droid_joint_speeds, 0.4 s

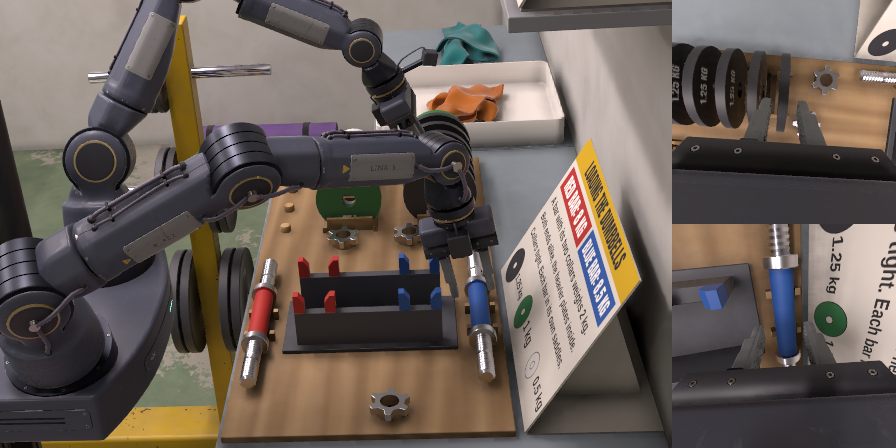R joints -19 70 7 44 -32 66 -59, 669 7 926, 20 0 -98, 98 1 20, 45. L joints 8 29 -1 85 -22 39 0, 604 328 1007, 44 0 -90, 0 -100 0, 29. Torso joints 518. Base. Camera 607 -1432 1853, -8 87 -49, 100 6 -7

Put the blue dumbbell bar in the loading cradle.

[0.05, 0.21, -0.02, -0.11, -0.01, -0.13, -0.02, 0.59, 0.00, 0.00, 0.00, 0.00, 0.00, 0.00, 0.00, 0.73, 0.000, 0.000, 0.000, 0.000]
